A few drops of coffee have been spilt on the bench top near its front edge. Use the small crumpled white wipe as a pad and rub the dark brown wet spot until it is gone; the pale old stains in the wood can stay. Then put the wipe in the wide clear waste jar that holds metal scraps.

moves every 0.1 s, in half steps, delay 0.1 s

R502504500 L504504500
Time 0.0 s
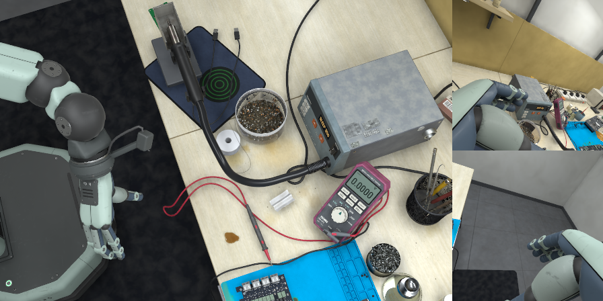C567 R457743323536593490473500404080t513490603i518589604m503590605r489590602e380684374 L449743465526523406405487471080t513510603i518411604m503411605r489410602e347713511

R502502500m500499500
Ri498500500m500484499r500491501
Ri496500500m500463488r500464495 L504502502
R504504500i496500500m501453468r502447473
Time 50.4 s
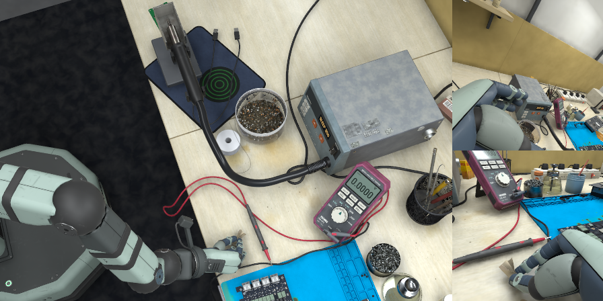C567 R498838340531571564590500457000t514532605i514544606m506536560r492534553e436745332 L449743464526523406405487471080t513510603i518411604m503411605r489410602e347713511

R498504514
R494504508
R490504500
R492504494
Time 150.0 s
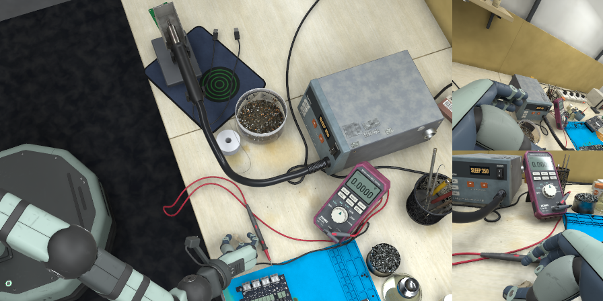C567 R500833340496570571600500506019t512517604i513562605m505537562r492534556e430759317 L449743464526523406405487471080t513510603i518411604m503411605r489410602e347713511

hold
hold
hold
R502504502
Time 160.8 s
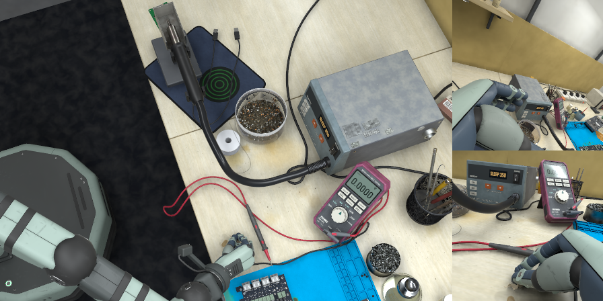C567 R498836341496571571598488518000t512536605i514545606m505537561r492534554e427773317 L449743464526523406405487471080t513510603i518411604m503411605r489410602e347713511

hold
R506504498
hold
hold
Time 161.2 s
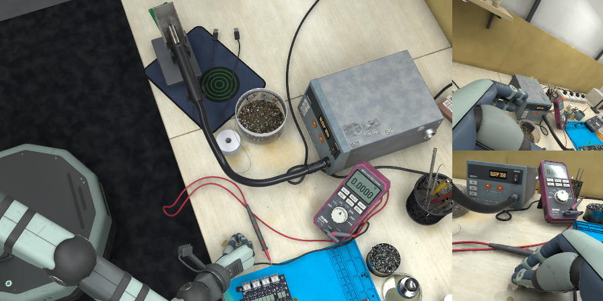C567 R499836341496571571598488518000t512536605i514545606m505537561r492534554e427774317 L449743464526523406405487471080t513510603i518411604m503411605r489410602e347713511

hold
hold
hold
hold
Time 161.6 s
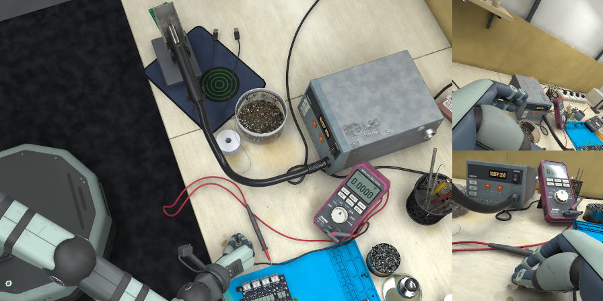C567 R499836340496571571598488518000t512536605i514545606m505537561r492534554e427774317 L449743464526523406405487471080t513510603i518411604m503411605r489410602e347713511

hold
hold
hold
hold
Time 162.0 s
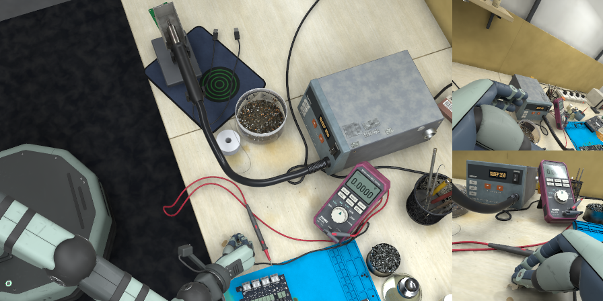C567 R499836341496571571598488518000t512536605i514545606m505537561r492534554e427774317 L449743464526523406405487471080t513510603i518411604m503411605r489410602e347713511

hold
hold
hold
hold
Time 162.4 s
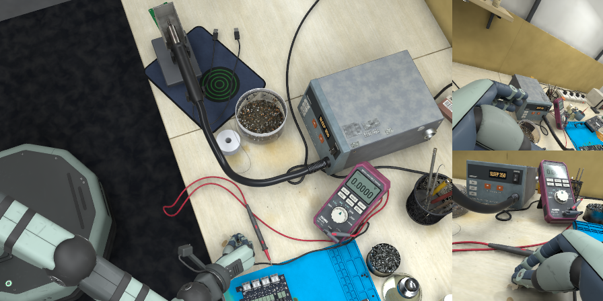C567 R499836341496571571598488518000t512536605i514545606m505537561r492534554e427774317 L449743464526523406405487471080t513510603i518411604m503411605r489410602e347713511

hold
hold
hold
hold
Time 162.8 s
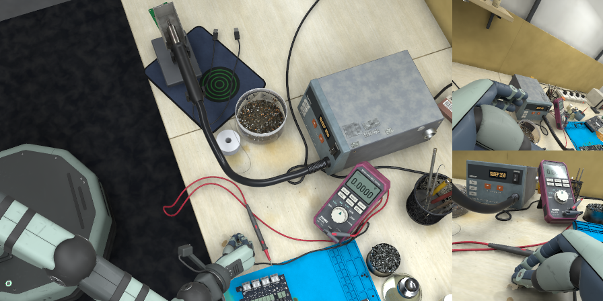C567 R499836341496571571598488518000t512536605i514545606m505537561r492534554e427774317 L449743464526523406405487471080t513510603i518411604m503411605r489410602e347713511

R506508498
R506510498
R506512498
R506512498
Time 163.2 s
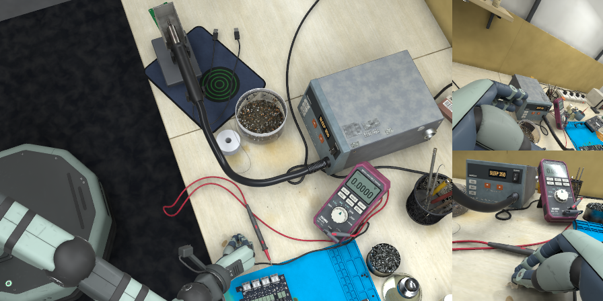C567 R499837340496571571598488518000t512536605i514545606m505537561r492534554e426775317 L449743464526523406405487471080t513510603i518411604m503411605r489410602e347713511

R502512498
R500512498
R496510498
R492510494
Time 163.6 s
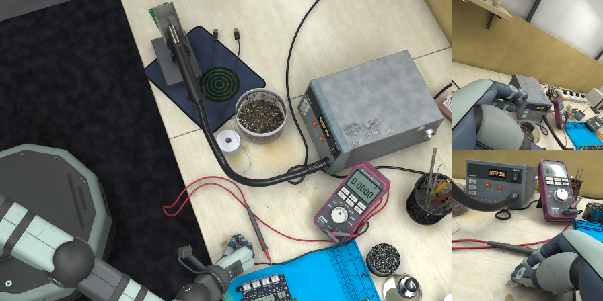C567 R498837340496571571598487518000t514538605i514546606m505537561r492534554e426776317 L449743465526523406405487471080t513510603i518411604m503411605r489410602e347713511

R490510492
R488510492
R488508492
R490508492
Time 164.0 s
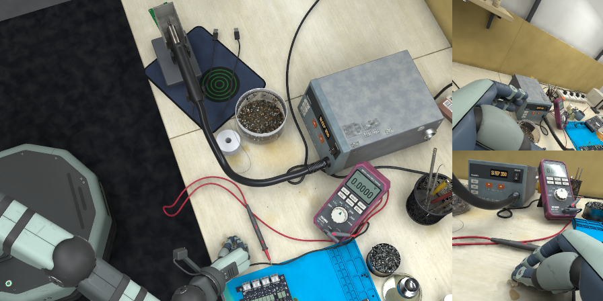C567 R495837339496571571598487518000t514538605i514546606m505537561r492534554e427771316 L449743465526523406405487471080t513510603i518411604m503411605r489410602e347713511

R494504494
R498500496
R504494498
R510488500
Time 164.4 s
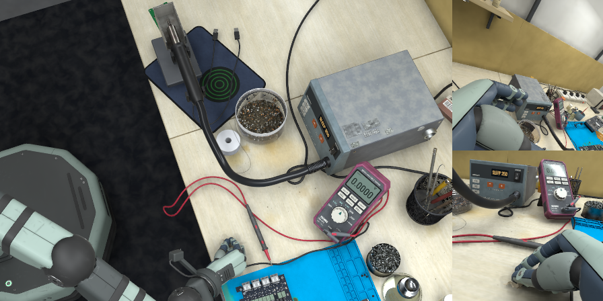C567 R494837338496571571598488518000t513537605i514546606m505537561r492534554e428769316 L449743464526523406405487471080t513510603i518411604m503411605r489410602e347713511

hold
R506500500
hold
hold
